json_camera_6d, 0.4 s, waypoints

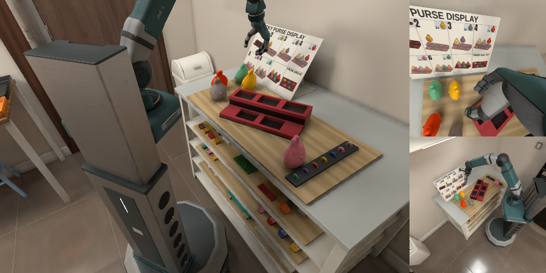R 215 -400 1058, -36 49 79, 89 44 14, 44, tips 15 18 124, 21 76 125, 4 77 125. Base. Camera 1440, -9 -77 -63
{"arm": {"position": [0.215, -0.400, 1.058], "rotation": [0.281, -0.756, 0.592, 0.889, 0.437, 0.137], "gripper": 0.044, "thumb": [0.015, 0.018, 0.124], "index": [0.021, 0.076, 0.125], "middle": [0.004, 0.077, 0.125]}, "base": [0.000, 0.000, 0.000]}

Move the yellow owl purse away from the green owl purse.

{"arm": {"position": [0.218, -0.381, 1.169], "rotation": [0.682, -0.515, 0.519, 0.635, 0.769, -0.071], "gripper": 0.042, "thumb": [0.015, 0.018, 0.124], "index": [0.021, 0.075, 0.125], "middle": [0.004, 0.076, 0.125]}, "base": [0.000, 0.000, 0.000]}
